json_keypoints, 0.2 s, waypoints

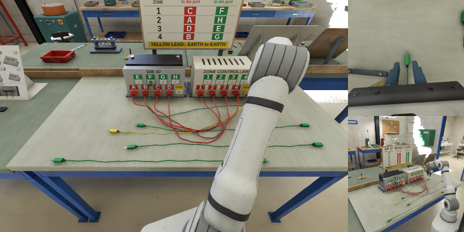R 508 -527 85, 5 -44 -90, -98 17 -14, 28. Base. Camera 3 125 550, 70 -22 -68, -30 -95 0
{"arm": {"points": [501.8, -474.5, 192.9, 531.1, -531.3, 88.5, 484.4, -523.1, 81.9]}, "base": [0.0, 0.0, 0.000]}

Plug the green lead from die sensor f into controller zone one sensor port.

{"arm": {"points": [504.9, -474.6, 183.7, 532.2, -532.5, 79.3, 485.8, -522.6, 72.7]}, "base": [0.1, 0.0, 0.000]}
